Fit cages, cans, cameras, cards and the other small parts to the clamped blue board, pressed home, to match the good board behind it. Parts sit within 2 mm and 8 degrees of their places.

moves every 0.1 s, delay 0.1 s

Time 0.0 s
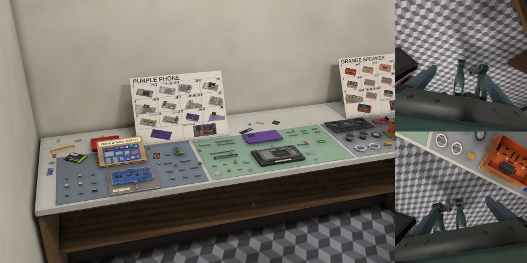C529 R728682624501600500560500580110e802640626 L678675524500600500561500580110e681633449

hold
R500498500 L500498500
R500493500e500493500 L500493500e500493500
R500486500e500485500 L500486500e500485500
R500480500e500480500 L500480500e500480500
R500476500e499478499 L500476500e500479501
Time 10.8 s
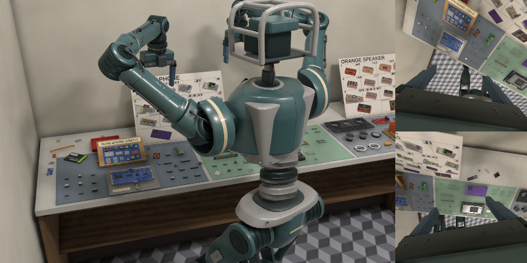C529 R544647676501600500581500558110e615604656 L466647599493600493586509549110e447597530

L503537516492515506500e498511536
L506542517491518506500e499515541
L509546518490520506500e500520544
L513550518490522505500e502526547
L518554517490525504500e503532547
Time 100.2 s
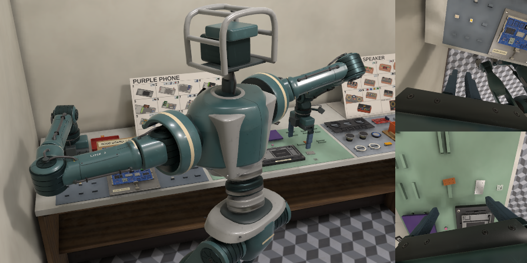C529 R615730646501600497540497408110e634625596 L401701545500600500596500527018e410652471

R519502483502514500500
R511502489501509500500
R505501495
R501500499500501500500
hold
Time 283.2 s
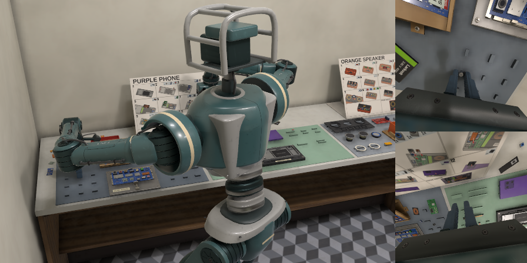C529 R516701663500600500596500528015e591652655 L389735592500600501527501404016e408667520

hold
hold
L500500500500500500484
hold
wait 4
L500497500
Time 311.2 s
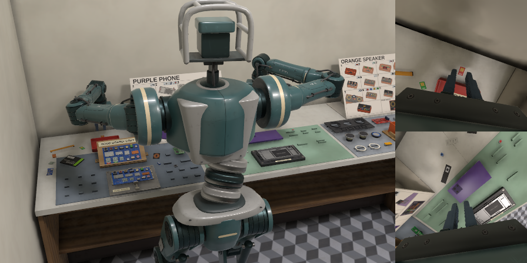C529 R568701668500600500597500477015e629652624 L394729675494599515594500535022e398666592

L501508502500506500500
L500506500500503500500e501500503
L500503500500501500500e500498501
L500501500
hold
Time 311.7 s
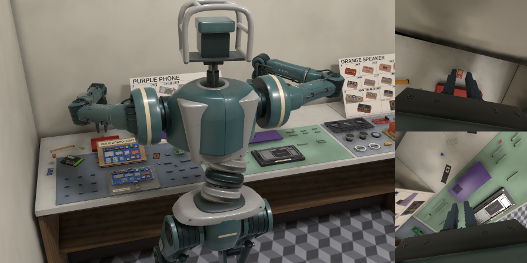C529 R568701668500600500597500477015e629652624 L395732676496599515596500527022e399667593

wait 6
L500500500500500500478
hold
hold
hold
hold
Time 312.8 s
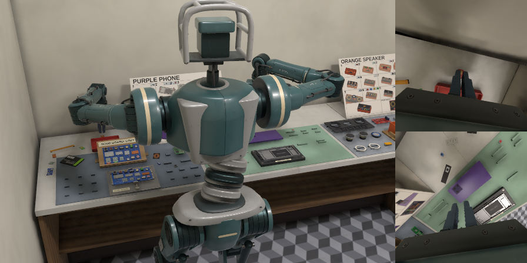C529 R568701668500600500597500477015e629652624 L395732676496599515596500527000e399667593

hold
L500502500
L499506501
L499508501501501500500
L499508501
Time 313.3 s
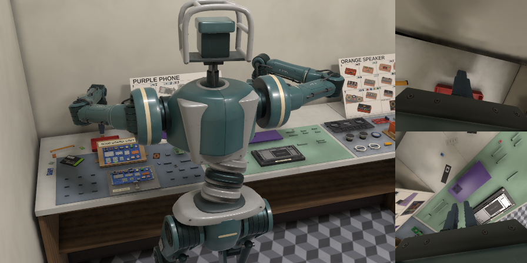C529 R568701668500600500597500477015e629652624 L394734676496599515596500527000e399668593

L500507501500500500500
L500506501
L500505501
L500504500
L501503500
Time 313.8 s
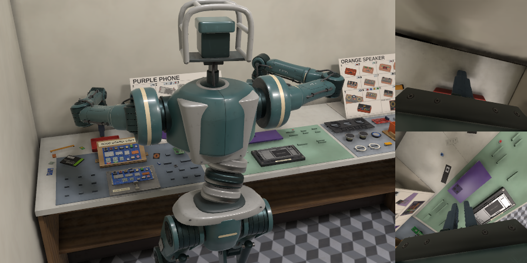C529 R568701668500600500597500477015e629652624 L394737677496599516596500527000e401669594

L500503500
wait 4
L498503499
L496504499
L491504497
L486504495
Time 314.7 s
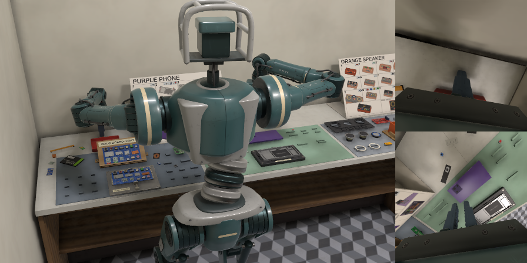C529 R568701668500600500597500477015e629652624 L394737677496599516596500527000e401670594

L483504494
L483504494500498500500
L483504494500493500500
L483504493499488500500
L485504494499484501500
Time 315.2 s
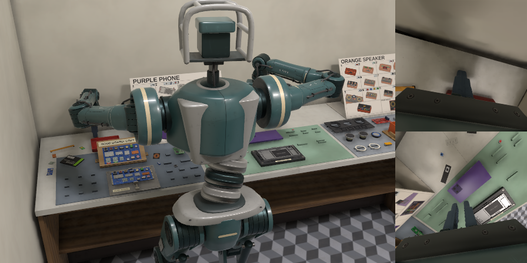C529 R568701668500600500597500477015e629652624 L386737674495599516594499533000e399669592

L486504494499482501500
L487504494500482500500
L489504495500482500500
L490504495499481500500
L491504495499481500500e501498502
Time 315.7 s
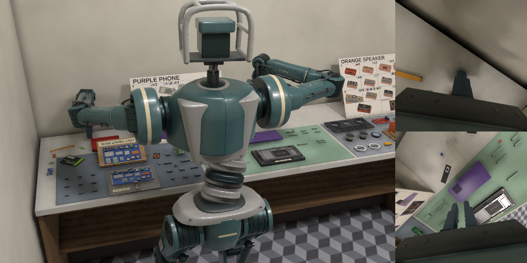C529 R568701668500600500597500477015e629652624 L380737672491599514580499561000e399669592

L491504495500481501500e499497501
L490504494500482501500
L491504493499482500500
L491504493499481500500
L492504493500481500500
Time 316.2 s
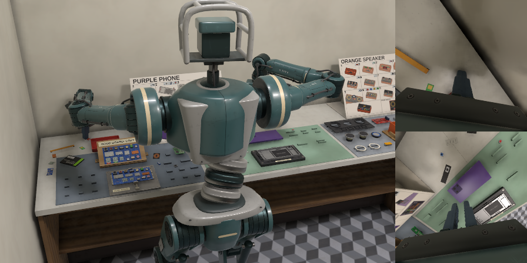C529 R568701668500600500597500477015e629652624 L376737670487599510555499583000e399668592

L492504492500482500500
L492504491499482500500
L493504489499481500500
L495504487499482501500
L496504485499483501500
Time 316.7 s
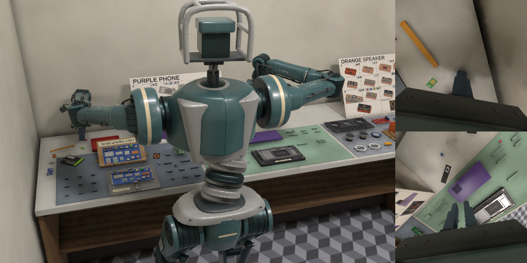C529 R568701668500600500597500477015e629652624 L373737666485599505525499597000e398669592

L498504487499488500500
L499504489
L499504493499498500500
hold
L500500498
